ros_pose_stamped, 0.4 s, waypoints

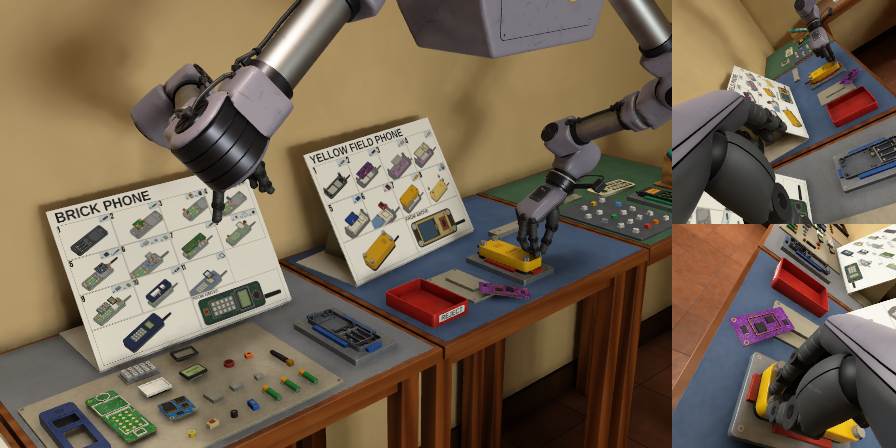R 184 -369 57, 1 -1 -100, 22 98 0, 6, tips 15 34 125, 21 55 127, 5 55 125, -12 42 56, -28 40 51. L 319 280 293, 0 -17 -99, -18 97 -17, 96, tips 15 12 123, 26 -105 124, 5 -106 125, -16 -106 122, -40 -102 103. Base. Camera -834 987 767, 73 -58 -36, -63 -78 -3
right_pose: {position: {x: 0.1838, y: -0.3695, z: 0.0567}, orientation: {x: 0.110, y: 0.994, z: -0.002, w: 0.006}}
right_gripper: {position: 0.0058}
right_thumb: {thumb_x: 0.0149, thumb_y: 0.0344, thumb_z: 0.1247}
right_index: {index_x: 0.0211, index_y: 0.0554, index_z: 0.1266}
right_middle: {middle_x: 0.0050, middle_y: 0.0550, middle_z: 0.1250}
right_ring: {ring_x: -0.0117, ring_y: 0.0424, ring_z: 0.0558}
right_little: {little_x: -0.0277, little_y: 0.0399, little_z: 0.0507}
left_pose: {position: {x: 0.3194, y: 0.2804, z: 0.2930}, orientation: {x: 0.088, y: -0.992, z: 0.086, w: 0.009}}
left_gripper: {position: 0.0960}
left_thumb: {thumb_x: 0.0150, thumb_y: 0.0120, thumb_z: 0.1231}
left_index: {index_x: 0.0259, index_y: -0.1055, index_z: 0.1244}
left_middle: {middle_x: 0.0050, middle_y: -0.1062, middle_z: 0.1253}
left_ring: {ring_x: -0.0161, ring_y: -0.1063, ring_z: 0.1217}
left_little: {little_x: -0.0397, little_y: -0.1020, little_z: 0.1032}
base: {forward: 0.0000, left: 0.0000, turn_left: 0.000}

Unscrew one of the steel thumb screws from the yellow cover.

right_pose: {position: {x: 0.1842, y: -0.3695, z: 0.0568}, orientation: {x: -0.337, y: 0.941, z: -0.001, w: 0.003}}
right_gripper: {position: 0.0000}
right_thumb: {thumb_x: 0.0164, thumb_y: 0.0487, thumb_z: 0.1200}
right_index: {index_x: 0.0202, index_y: 0.0458, index_z: 0.1235}
right_middle: {middle_x: 0.0050, middle_y: 0.0515, middle_z: 0.1234}
right_ring: {ring_x: -0.0116, ring_y: 0.0424, ring_z: 0.0557}
right_little: {little_x: -0.0275, little_y: 0.0399, little_z: 0.0506}
left_pose: {position: {x: 0.3197, y: 0.2809, z: 0.2934}, orientation: {x: 0.088, y: -0.992, z: 0.086, w: 0.009}}
